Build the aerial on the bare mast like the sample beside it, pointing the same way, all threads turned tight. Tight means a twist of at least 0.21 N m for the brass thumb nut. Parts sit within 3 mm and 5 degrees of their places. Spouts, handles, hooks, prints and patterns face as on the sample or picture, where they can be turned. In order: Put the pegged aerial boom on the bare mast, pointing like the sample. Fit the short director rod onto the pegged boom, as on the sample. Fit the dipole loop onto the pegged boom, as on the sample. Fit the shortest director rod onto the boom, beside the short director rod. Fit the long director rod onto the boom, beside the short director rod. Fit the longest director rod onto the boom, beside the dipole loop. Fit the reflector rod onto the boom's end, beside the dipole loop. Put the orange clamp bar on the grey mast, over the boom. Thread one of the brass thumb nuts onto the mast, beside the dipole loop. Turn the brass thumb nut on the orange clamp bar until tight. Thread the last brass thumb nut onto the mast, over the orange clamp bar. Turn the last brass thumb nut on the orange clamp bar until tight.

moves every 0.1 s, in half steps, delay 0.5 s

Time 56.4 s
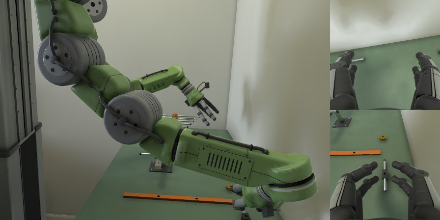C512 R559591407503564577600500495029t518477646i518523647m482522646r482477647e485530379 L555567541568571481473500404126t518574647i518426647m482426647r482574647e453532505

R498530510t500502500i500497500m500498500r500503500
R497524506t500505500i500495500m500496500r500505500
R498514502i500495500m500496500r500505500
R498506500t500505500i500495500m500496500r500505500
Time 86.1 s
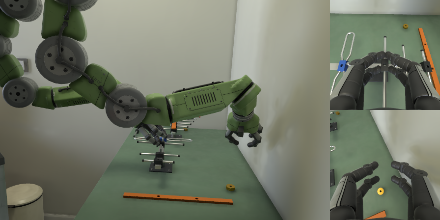C512 R569567465528571565592500461026t518479647i518521647m482521646r482479647e477530408 L499578491572569496493501400000t518506646i518493646m482485646r482515646e379536474

L498510500
L498506500
hold
hold
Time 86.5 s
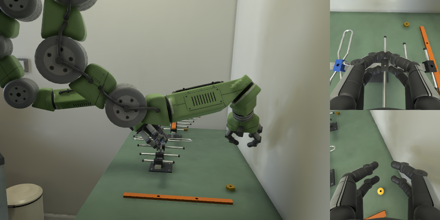C512 R569567465528571565592500461026t518479647i518521647m482521646r482479647e477530408 L499581491572569496493501400000t518506646i518493646m482485646r482515646e379536474

Lt500499500i500502499m500504499r500496499
Lt500506500i500495500m500500499r500500499
Lt500513501i500487501m500496500r500504500
Lt500514500i500485500m500495500r500505500
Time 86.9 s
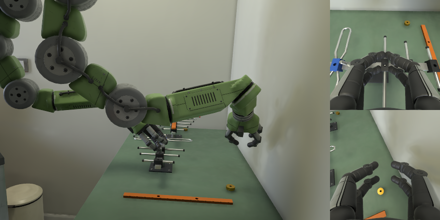C512 R569567465528570565592500461026t518479647i518521647m482521646r482479647e477530408 L499583491572569496493501400000t518506646i518493646m482485646r482515646e379537474

Li500489500m500495500r500505500
Lt500504500i500495500m500497500r500503500
hold
hold
L496492499t500499500i500501500
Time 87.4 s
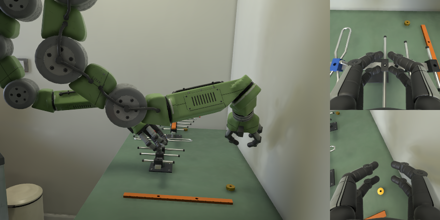C512 R569567465527571565592500461026t518479647i518521647m482521646r482479647e477530408 L499583491572569496493501400019t518518646i518483647m482482646r482518646e379537474

L494482501
L491470505
L486460512
L480462533500496500500t500501500i500498500m500499500r500501500
L473478564500492500500
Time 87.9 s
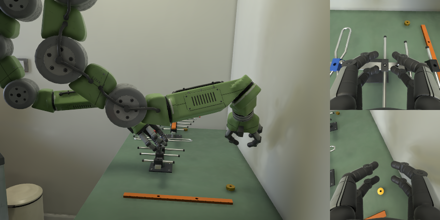C512 R569567465527571565592500461026t518479647i518521647m482521646r482479647e477530408 L499583491572569496493501400027t518522646i518479646m482479646r482521646e379537474

L471492586500482500500m500499500
L470502592500472500500t500501500
L473508587500466500500
L475510579500464500500
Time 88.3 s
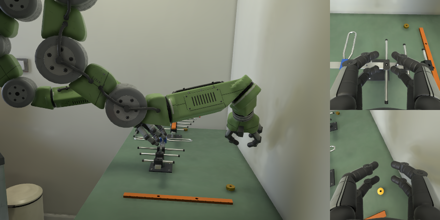C512 R569567465527570565592500461026t518479647i518521647m482521646r482479647e477530408 L497576493572569496494501400026t518521646i518479646m482479646r482521646e378536474

L477510573500464502500
L477512573502462502500
L477512573502462500500
L478512571500462500500
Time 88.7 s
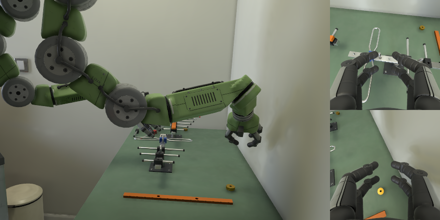C512 R569567465527571565592500461026t518479647i518521647m482521646r482479647e477530408 L491575511572569507509500400029t518522646i518477646m482478646r482522646e377535473

L480512572500462500500
L479514574500462502500
L479514574500462502500
L480514572502464500500
